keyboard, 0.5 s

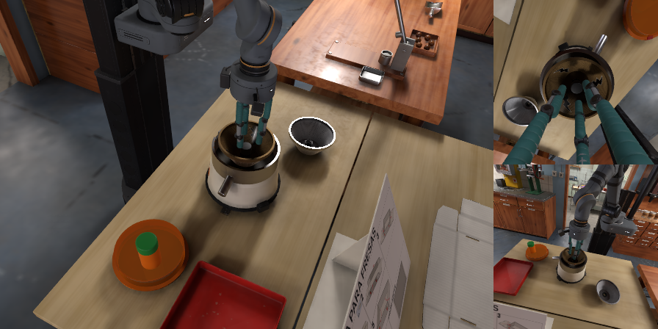R 47 644 679, 0 100 -1, -67 -1 -74, 42. Camera 835, 5 74 67, 100 -7 0

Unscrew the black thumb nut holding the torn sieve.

> a2 f27 w1 e8
